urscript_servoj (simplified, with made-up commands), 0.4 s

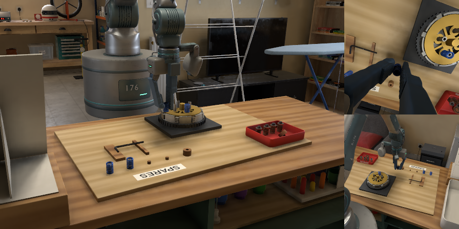R joints 7 41 103 -1 35 -7, 578 -73 123, 1 -1 -100, -1 100 -1, 17. Torso joints 249. Base. Camera 1462 -563 431, -82 47 -32, 49 87 1
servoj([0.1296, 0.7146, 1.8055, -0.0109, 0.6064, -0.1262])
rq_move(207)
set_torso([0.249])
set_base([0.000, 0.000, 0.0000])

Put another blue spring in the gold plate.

servoj([-0.0087, 0.5588, 2.0792, -0.0065, 0.4984, 0.0086])
rq_move(255)
set_base([0.000, 0.000, 0.0001])
